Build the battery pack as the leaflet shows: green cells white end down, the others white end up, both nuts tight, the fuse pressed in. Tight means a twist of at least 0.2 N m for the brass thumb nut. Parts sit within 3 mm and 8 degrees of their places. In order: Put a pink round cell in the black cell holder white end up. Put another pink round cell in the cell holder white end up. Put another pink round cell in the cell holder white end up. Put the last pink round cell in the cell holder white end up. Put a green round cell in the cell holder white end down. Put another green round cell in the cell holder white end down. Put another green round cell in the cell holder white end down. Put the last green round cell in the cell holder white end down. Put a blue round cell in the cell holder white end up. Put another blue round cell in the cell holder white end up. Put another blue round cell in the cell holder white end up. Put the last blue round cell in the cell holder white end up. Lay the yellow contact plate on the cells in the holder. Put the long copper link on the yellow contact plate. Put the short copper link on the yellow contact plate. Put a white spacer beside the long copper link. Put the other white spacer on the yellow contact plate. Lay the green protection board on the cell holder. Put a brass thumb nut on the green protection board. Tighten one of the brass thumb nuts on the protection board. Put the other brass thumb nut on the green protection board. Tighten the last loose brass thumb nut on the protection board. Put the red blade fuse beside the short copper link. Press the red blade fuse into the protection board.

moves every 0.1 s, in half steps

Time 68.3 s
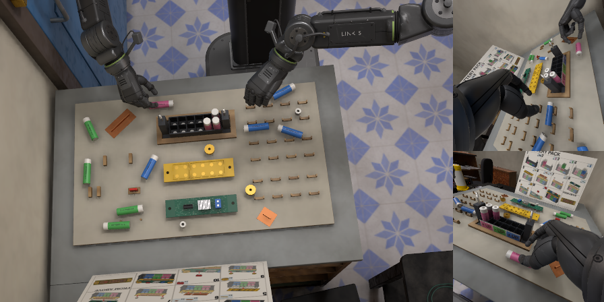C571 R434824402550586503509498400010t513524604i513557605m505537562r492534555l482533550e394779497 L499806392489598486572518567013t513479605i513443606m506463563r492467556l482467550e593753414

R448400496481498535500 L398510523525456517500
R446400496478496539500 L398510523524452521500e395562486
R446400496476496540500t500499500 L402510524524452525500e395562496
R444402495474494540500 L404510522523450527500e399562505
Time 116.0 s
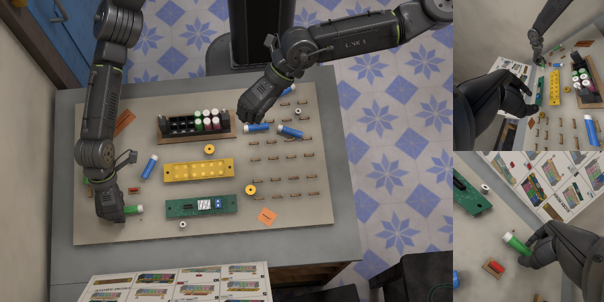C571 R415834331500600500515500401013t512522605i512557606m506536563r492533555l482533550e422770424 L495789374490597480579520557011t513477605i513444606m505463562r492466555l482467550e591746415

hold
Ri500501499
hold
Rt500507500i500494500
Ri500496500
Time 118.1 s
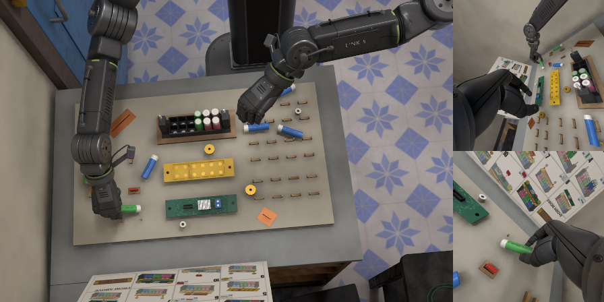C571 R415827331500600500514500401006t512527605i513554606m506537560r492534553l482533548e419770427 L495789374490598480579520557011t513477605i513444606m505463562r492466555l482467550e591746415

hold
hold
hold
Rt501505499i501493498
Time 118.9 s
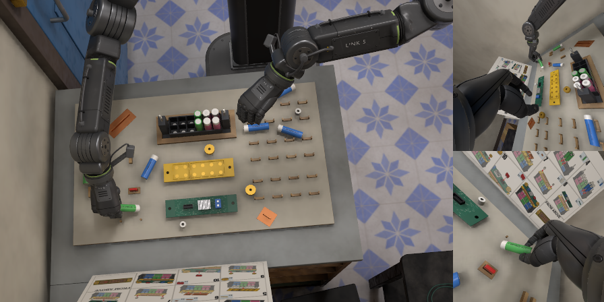C571 R415824331499600500515500401004t513527605i513552605m506537558r492534552l482533546e418770427 L495789374490598480579520557011t513477605i513444606m505463562r492466555l482467550e591746415

R533440539495494517500m500500497r499500498l501501498
R555442566493490527500i500480491r499500498
R571450585491486535500t505520493m500500498r500500498l500500498
R581460595490484541500t508519493m500501498r500501498
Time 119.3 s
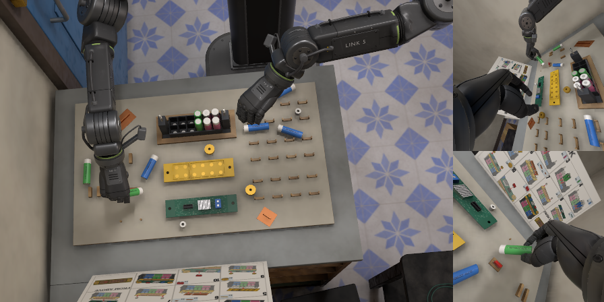C571 R422815339486599496519499402004t510528604i514552605m506537555r491534549l482534544e411773437 L495789374490598480579520557011t513477605i513444606m505463562r492466555l482467550e591746415

R585468600489482545500
R585474600487480548500t505521492i503481492l500501499
R585476600485480548500
R585478600483480548500t500522492r500501499
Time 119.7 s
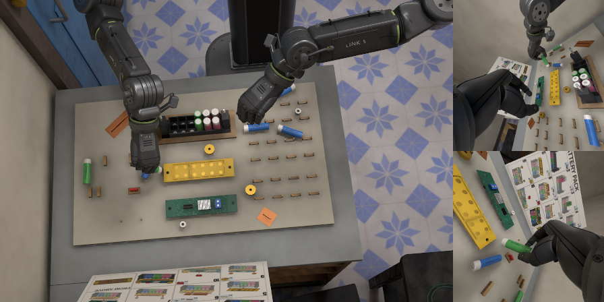C571 R434810355461591486530498405005t515527605i513552605m506538553r492535548l482535543e407777448 L495789374490598480579520557011t513477605i513444606m505463562r492466555l482467550e591746415

R584478602483480548500
R584478602483482546500
R584478602482482541500e537544550
R578480594483484535500e568566570
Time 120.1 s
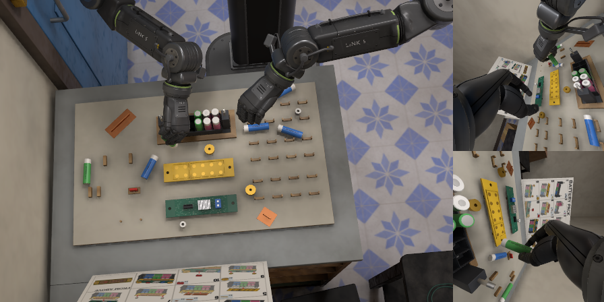C571 R446807369443578474540498408005t514527605i513552605m506538553r492536547l482535543e409781456 L495789374490598480579520557011t513477605i513444606m505463562r492466555l482467550e591746415

R569484585486488528500e584572583
R550490567490494520500e574556571
R536498548493496515500e553536553
R519500528e531518530
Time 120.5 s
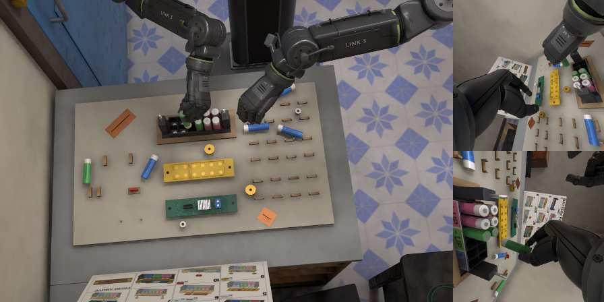C571 R456804382434566463547497412005t514527605i513552605m506538553r492536547l482535543e420791468 L495789374490597480579520557011t513477605i513444606m505463562r492466555l482467550e591746415

hold
hold
hold
Rt500521492
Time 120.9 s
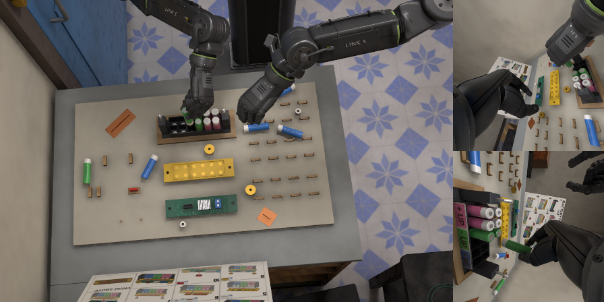C571 R457804383433564463547498412005t514527605i513552605m506538553r492536547l482535543e422792470 L495789374490598480579520557011t513477605i513444606m505463562r492466555l482467550e591746415

hold
hold
hold
R502500502
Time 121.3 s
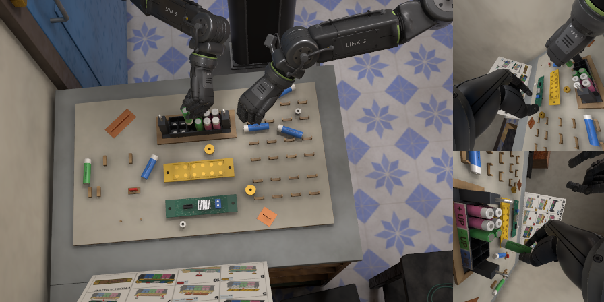C571 R457804383433564463547498412005t513527605i513552605m506538553r492536547l482535543e422792470 L495789374490598480579520557011t513477605i513444606m505463562r492466555l482467550e591746415

R502502502
hold
R500500502
hold
hold
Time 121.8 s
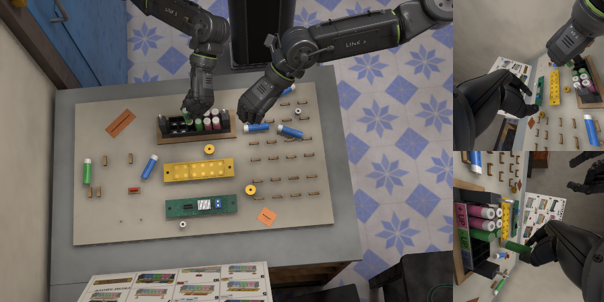C571 R457805383433564463547498412005t513527605i513552605m506538553r492536547l482535543e422792470 L495789374490598480579520557011t513477605i513444606m505463562r492466555l482467550e591746415

R502502500505500505500e515506499
R502506500507500507500e524512501
R502514500507500507500e529514508
R502524502e525512517
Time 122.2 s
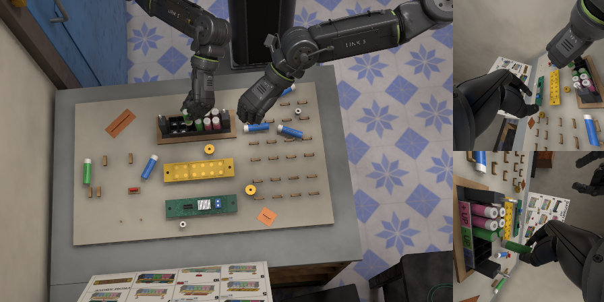C571 R457806383431563464547502412005t513527605i513552605m506538553r492536547l482535543e425793470 L495789374490598480579520557011t513477605i513444606m505463562r492466555l482467550e591746415

R502534502e527512528
R502540502e532512533
R499538504e532512533
R501532504e527510528
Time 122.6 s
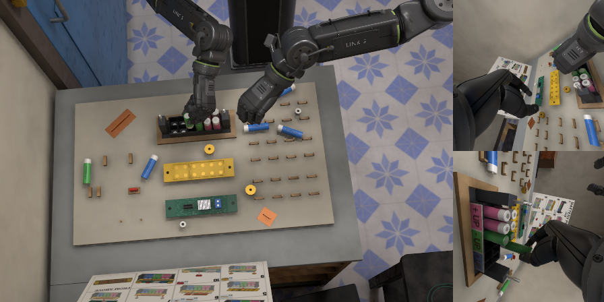C571 R457812383431563465547503412005t513528605i513552605m506538553r492536547l482535543e430795475 L495789374490598480579520557011t513477605i513444606m505463562r492466555l482467550e591746415

R502522502e524508521
R502514502e521506516
Re515504509
hold
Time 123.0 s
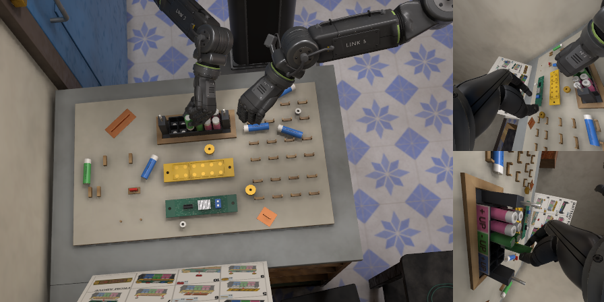C571 R458815383431563465547503412005t513528605i513552605m506538553r492536547l482535543e433796478 L495789374490598480579520557011t513477605i513444606m505463562r492466555l482467550e591746415

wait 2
R500500502
R500502502
R500504502
R500506502
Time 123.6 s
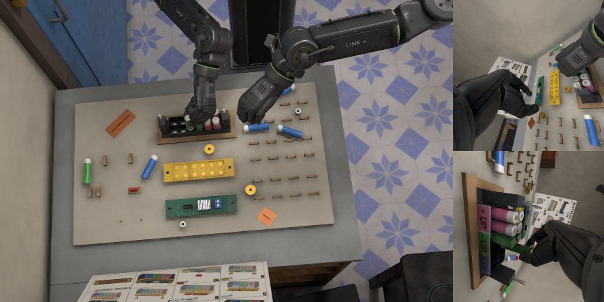C571 R457815383431563465547503412005t513528605i513552605m506538553r492536547l482535543e433796479 L495789374490598480579520557011t513477605i513444606m505463562r492466555l482467550e591746415

R502508502
R502510502
R502510502
R500510502
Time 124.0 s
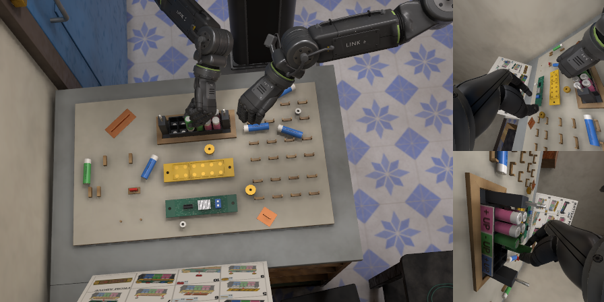C571 R457817383431563465547503412005t513528605i513552605m506538553r492536547l482535543e434796479 L495789374490598480579520557011t513477605i513444606m505463562r492466555l482467550e591746415

R500510502
R500512502
R500512502498500500500
R502512502
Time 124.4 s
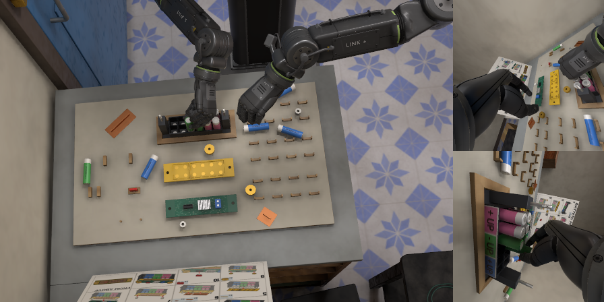C571 R457819383431563465547503412005t513528605i513552605m506538553r492536547l482535543e434796480 L495789374490598480579520557011t513477605i513444606m505463562r492466555l482467550e591746415

R502512502
R500512502
R499512504
R499512504
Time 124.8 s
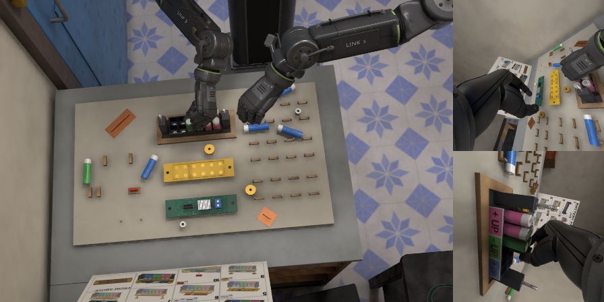C571 R457821383431563464547502412005t513528605i513552605m506538553r492536547l482535543e434796480 L495789374490598480579520557011t513477605i513444606m505463562r492466555l482467550e591746415

hold
R502504502
hold
hold
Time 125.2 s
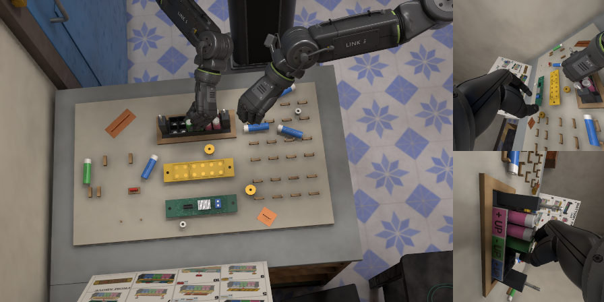C571 R457823383431563464547502412005t512528605i513552605m506538553r492536547l482535543e434796480 L495789374490597480579520557011t513477605i513444606m505463562r492466555l482467550e591746415

R500500502t501515495i502485494
Rt501505499i501495499
Rt500499500i500501500
Rt500499500i500501500
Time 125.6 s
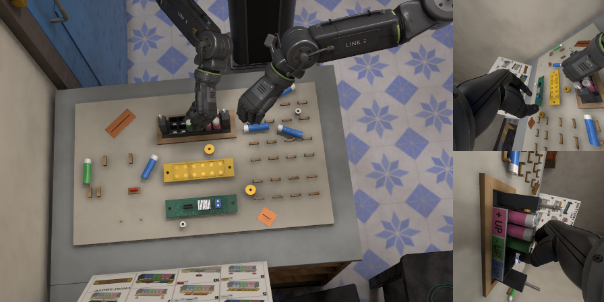C571 R457823383431563464547502412006t512527605i513553605m506538553r492536547l482535543e434796480 L495789374490597480579520557011t513477605i513444606m505463562r492466555l482467550e591746415

Rt500498500i500502500
Rt500498500i500502500
Rt500497500i500503500
Rt500497500i500501500m500500501r500499501l500499501
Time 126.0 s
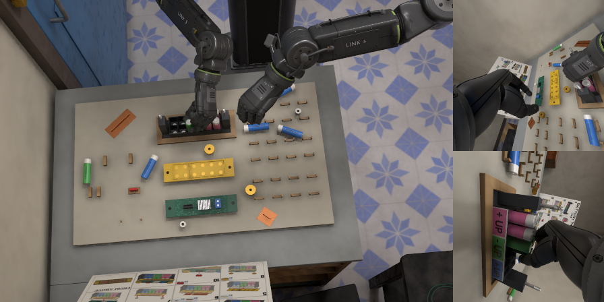C571 R457823383431563464547502412011t512523605i513557605m506538553r492536547l482535543e434796480 L495789374490598480579520557011t513477605i513444606m505463562r492466555l482467550e591746415

Ri500499500m500499505r500499504
Rt501499499i500499500r500499503l500498504
R500496502t501500499m499500505r500499506l500499503
R500484502m499500502r500499504
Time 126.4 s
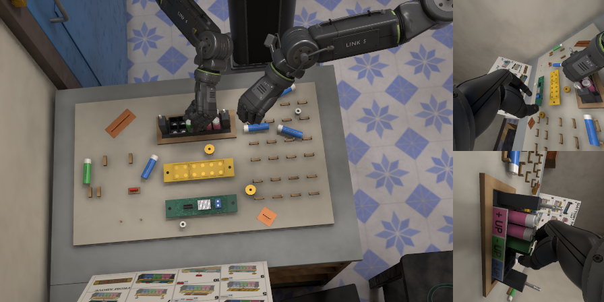C571 R457823383431563464547502412011t513522605i513556605m506537558r492535551l482533546e434796480 L495789374490597480579520557011t513477605i513444606m505463562r492466555l482467550e591746415

R500466502498500498500m500500502r500499504l500501503
R498446500498504491500m500500502
R494430499494508487500
R483418495494516480500t500501500m500500502l501499502e529508495
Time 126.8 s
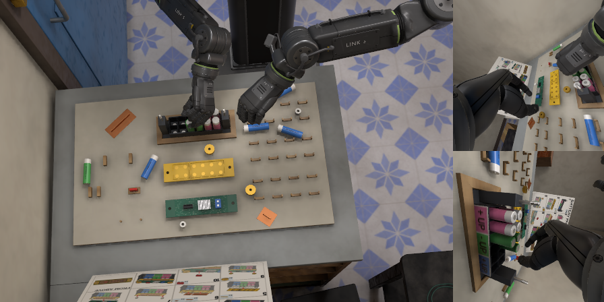C571 R457814383433566465545498411011t513522604i513556605m505537560r492534555l482534549e433796480 L495789374490598480579520557011t513477605i513444606m505463562r492466555l482467550e591746415

R470414488493524474500m500500502e540512491
R452422483492532470500e540510481
R437434476490536469500e532508472
R426452472488542469500e527506466
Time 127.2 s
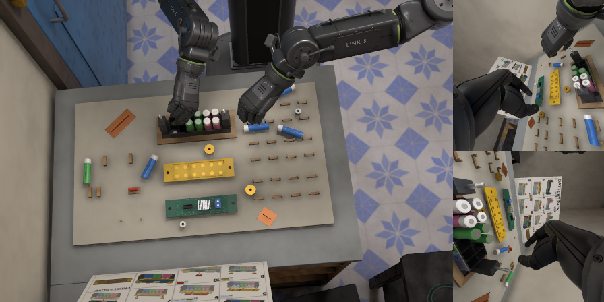C571 R449802380440575473527488405011t513523604i513556605m505537562r492533555l482533550e439798478 L495789374490597480579520557011t513477605i513444606m505463562r492466555l482467550e591746415

R421470468488546469500
R419484468486550469500
R421496468485554471500
R421500468485558471500
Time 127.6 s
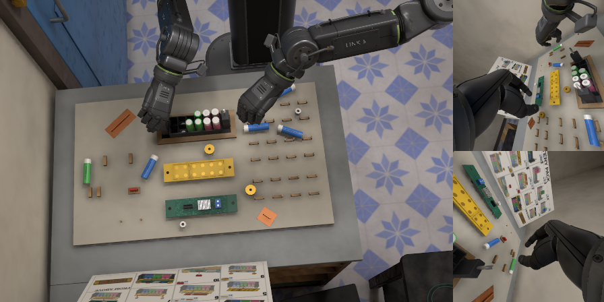C571 R437800375447583482500479402010t513523604i513556605m505537562r492533555l482533550e444798472 L495789374490598480579520557011t513477605i513444606m505463562r492466555l482467550e591746415

R421504468485560473500
R421506468483560472500
R423506469483562472500
R422506471483562472500
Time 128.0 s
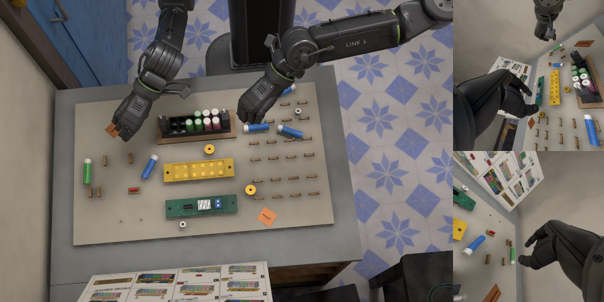C571 R423801369459591492459473413010t513523604i513556605m505537562r492533555l482533550e450798463 L495789374490597480579520557011t513477605i513444606m505463562r492466555l482467550e591746415

R422506471483564472500
R420508470481564474500
R420508470481564474500
R418512470481564474500
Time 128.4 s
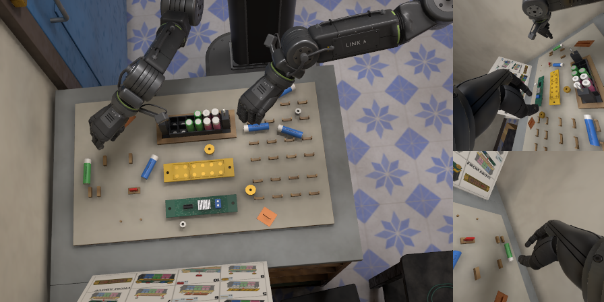C571 R411802365470595495431475433010t513523604i513556605m505537562r492533555l482533550e454796451 L495789374490597480579520557011t513477605i513444606m505463562r492466555l482467550e591746415

R420518470481562474500e494470424
R422530471481560474500e487468430
R424540473479558472500
R431556479479556472500
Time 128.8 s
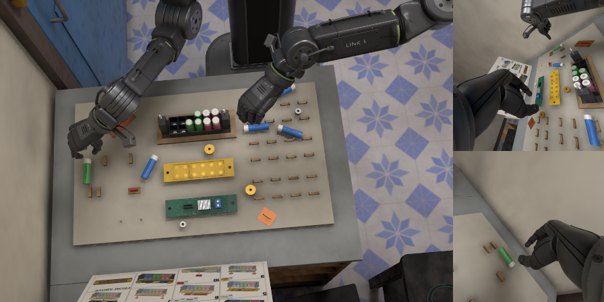C571 R397808359486599491407484467010t513523604i513556605m505537562r492533555l482533550e453791440 L495789374490597480579520557011t513477605i513444606m505463562r492466555l482467550e591746415

R442568483479552472500
R460574488481542474500
R475572493484534479500
R486560497487524483500
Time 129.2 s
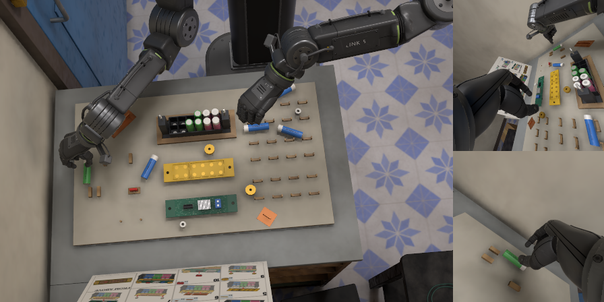C571 R391820356498599483400496492010t513523604i513556605m505537562r492533555l482533550e451787433 L495789374490597480579520557011t513477605i513444606m505463562r492466555l482467550e591746415

R494546501492516490500e484498499
R498528502495508495500
hold
hold
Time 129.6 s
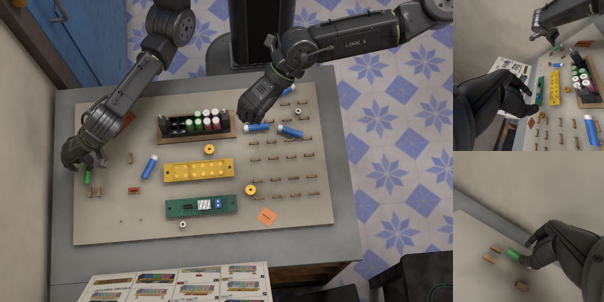C571 R390825356500598480400500497010t513523604i513556605m505537562r492533555l482533550e449787433 L495789374490598480579520557011t513477605i513444606m505463562r492466555l482467550e591746415

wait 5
R501496504
hold
hold
hold
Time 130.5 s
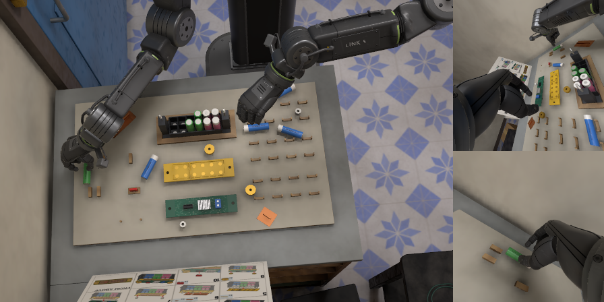C571 R390825356500598480400500497010t513523604i513556605m505537562r492533555l482533550e449787434 L495789374490598480579520557011t513477605i513444606m505463562r492466555l482467550e591746415

R500510502
R500522502
R499534504
R499538504
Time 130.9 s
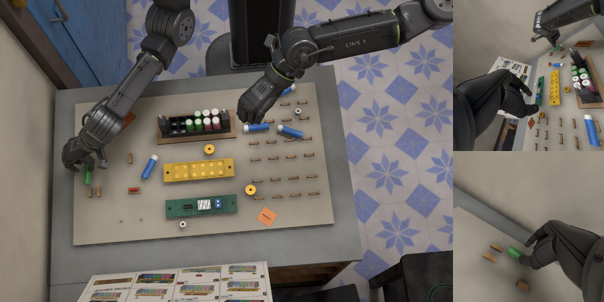C571 R390828356500598481400500497010t513523604i513556605m505537562r492533555l482533550e449787434 L495789374490598480579520557011t513477605i513444606m505463562r492466555l482467550e591746415

R499534504
R500528502
hold
hold
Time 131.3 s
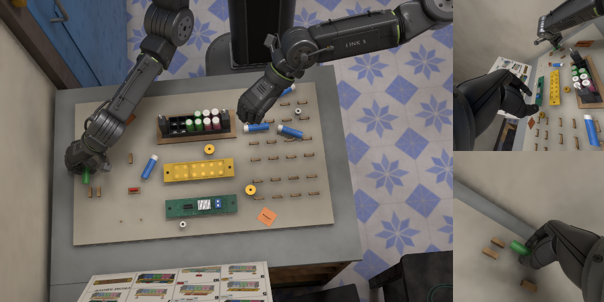C571 R390834356500598481400500497011t513523604i513556605m505537562r492533555l482533550e448787434 L495789374490598480579520557011t513477605i513444606m505463562r492466555l482467550e591746415

R502500502
hold
hold
Rt500504500i500495500
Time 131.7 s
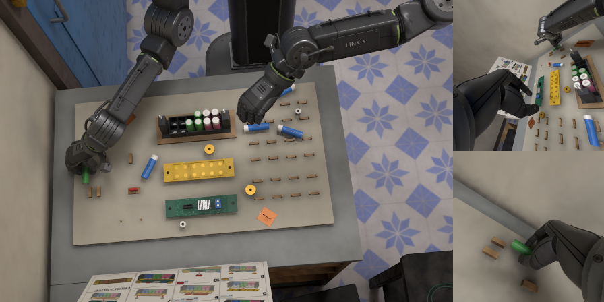C571 R390834356500598480400500497011t513523604i513556605m505537562r492533555l482533550e448787434 L495789374490598480579520557011t513477605i513444606m505463562r492466555l482467550e591746415

hold
Rt500504500i501495500
Rt500501500i500497499
Rt500507498i501491497m500500499r500500499l500500499
